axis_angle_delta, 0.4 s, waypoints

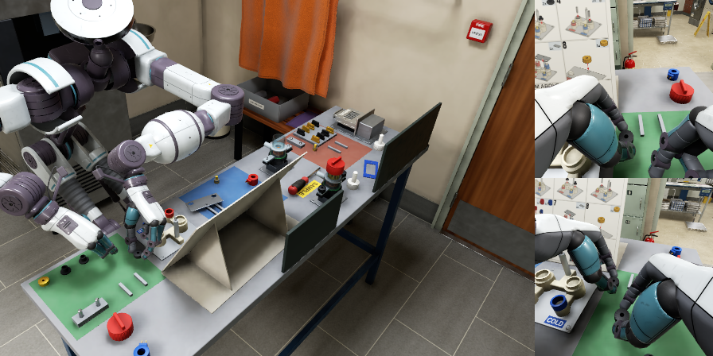R 564 -444 51, 11 46 -88, 97 -23 0, 10, tips 22 36 153, 23 77 155, 9 54 85. L 644 -409 51, 2 -47 -88, -100 -4 0, 10, tips 22 -36 154, 23 -79 155, 8 -54 85. Base. Camera 1272 -976 915, -34 72 -60, 88 47 6

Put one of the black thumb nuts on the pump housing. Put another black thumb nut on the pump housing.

right position: 0.0 0.0 0.0; rotation: -0.05 0.30 -0.95 0.1; gripper: 0.0; thumb: 0.0 0.4 -0.1; index: 0.0 -0.4 -0.1; middle: 0.0 0.1 0.0
left position: 0.5 0.7 1.2; rotation: -0.89 -0.06 0.44 0.4; gripper: 0.0; thumb: 0.0 -0.4 -0.1; index: 0.0 0.3 -0.1; middle: 0.0 0.0 0.1
base: 0.0 0.0 0.0
